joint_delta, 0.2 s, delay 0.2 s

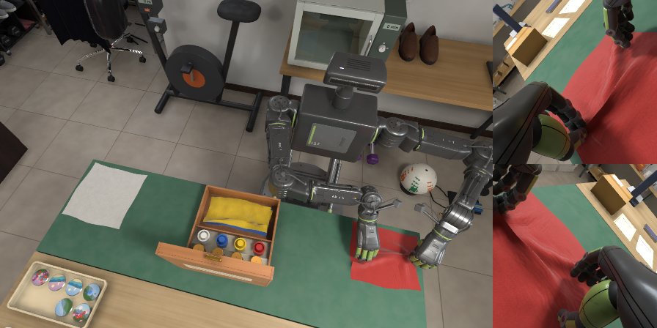R joints 88 -9 -88 87 52 -83 77, 434 197 793, 1 -1 -100, 94 35 0, 50, tips 15 14 124, 21 79 125, 4 79 125, -13 80 122, -27 82 109. L joints 88 90 -89 116 85 -51 8, 431 373 789, 2 -2 -100, -94 34 -3, 0, tips 18 -38 122, 22 -50 125, 7 -46 125, -13 -47 121, -28 -49 109. Torso joints 230. Base. Camera 862 -153 1864, -53 -12 -84, -24 97 1

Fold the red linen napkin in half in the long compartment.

R500499500500500500500501t500500500i500500500m500500500r500500500l500500500 L505501508502507488499500t501477490i498515492m497508495r500500500l500500500 B500500500
